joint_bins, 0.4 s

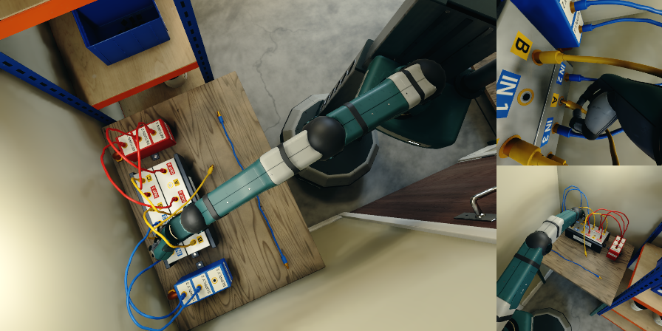R joints 34 67 44 16 -57, 741 -486 126, 8 -66 -74, 99 14 -2, 1, tips 17 34 107, 18 56 109, 7 45 63. Torso joints 657. Base. Camera 522 -269 1032, -11 -6 -99, -42 91 -1

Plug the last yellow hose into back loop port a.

126 117 150 118 129 0 128 129 128 128 128 128 128 128 128 128 128 128 128
